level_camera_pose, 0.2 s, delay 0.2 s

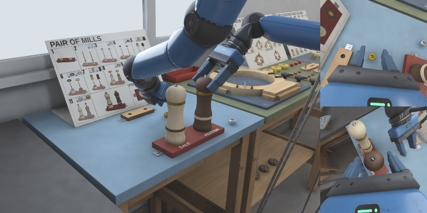R 131 268 845, -65 71 -27, -38 0 93, 77. L 27 381 968, 43 71 56, 79 0 -61, 49. Base. Camera 422, 0 38 93, 100 0 0
R533567461435571473462500593077 L507595492543571556579500439049 B500500500

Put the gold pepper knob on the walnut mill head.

R537564463 L507599492
